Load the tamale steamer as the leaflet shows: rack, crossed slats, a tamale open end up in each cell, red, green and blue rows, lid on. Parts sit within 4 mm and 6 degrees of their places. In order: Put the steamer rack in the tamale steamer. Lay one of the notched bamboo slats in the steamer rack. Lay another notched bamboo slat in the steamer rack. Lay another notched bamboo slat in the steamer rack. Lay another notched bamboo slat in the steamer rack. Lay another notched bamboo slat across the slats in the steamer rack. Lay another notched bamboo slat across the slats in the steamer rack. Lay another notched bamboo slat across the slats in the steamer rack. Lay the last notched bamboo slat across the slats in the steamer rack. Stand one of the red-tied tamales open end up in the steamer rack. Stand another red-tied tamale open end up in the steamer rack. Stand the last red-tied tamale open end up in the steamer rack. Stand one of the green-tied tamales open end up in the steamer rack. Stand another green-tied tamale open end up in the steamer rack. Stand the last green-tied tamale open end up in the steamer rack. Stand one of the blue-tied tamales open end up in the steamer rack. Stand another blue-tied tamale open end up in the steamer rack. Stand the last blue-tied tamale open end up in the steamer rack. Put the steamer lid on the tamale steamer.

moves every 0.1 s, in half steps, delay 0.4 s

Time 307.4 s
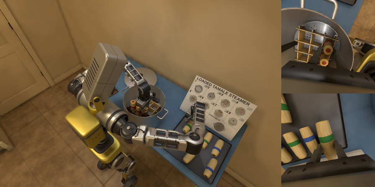C550 R586755390496600504430495571041e561681324 L507730405504600498441501419043e457656456

R424440520504556535500 L518456511465444490500e456492531
R422444519502554539500 L518458511463444492500e457494527
R421446521501554541500 L518458511461446493500e459500528
R419446521499554542500 L516456511458448495500e459504526
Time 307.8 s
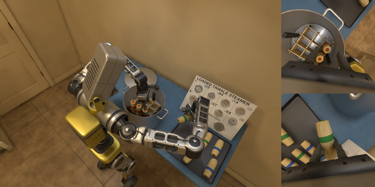C550 R574735394479596519474476593041e558677316 L511718406521596483484486402060e446653465

R419446521495552544500 L516454511456448499500e461506524
R419446521492548545500 L516454511453450500500e464508522
R421446521492546545500 L518452513453454500500e466508521
R426450518493538539500 L520446516461464502500e473506514
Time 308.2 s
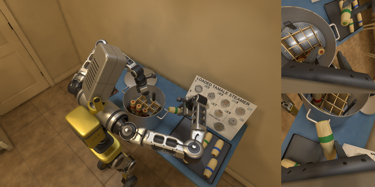C550 R560725398465589530515473595041e557677312 L514710408535589470517463409060e439652470

R435456513495526530500 L519442517471476501500e485504508
R458470509497514516500 L514456515486488502500e491498503
R479484507 L509476510
R491494503500500502500 L505490505
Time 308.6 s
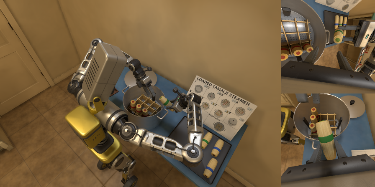C550 R540712403450575543558492581041e555677308 L518698411550575457549434443060e430654475

hold
hold
L512516488
L524532478
